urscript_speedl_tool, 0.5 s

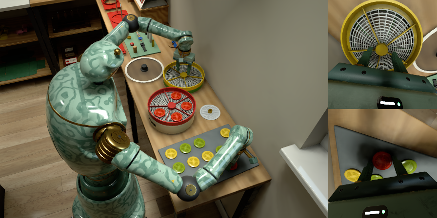R 300 1081 637, 0 100 1, -59 1 -81, 54. L 110 1025 1207, 0 100 -1, -88 1 47, 54. Base. Camera 1107, 0 75 67, 100 0 0

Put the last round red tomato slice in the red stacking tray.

speedl(in_tool([-0.137, -0.023, -0.094, 0.00, 0.00, 0.00]), a=5) # right
rq_move(131) # right
speedl(in_tool([0.000, 0.000, 0.000, 0.00, 0.00, 0.00]), a=5) # left
rq_move(129) # left
set_base([0.000, 0.000, 0.000])
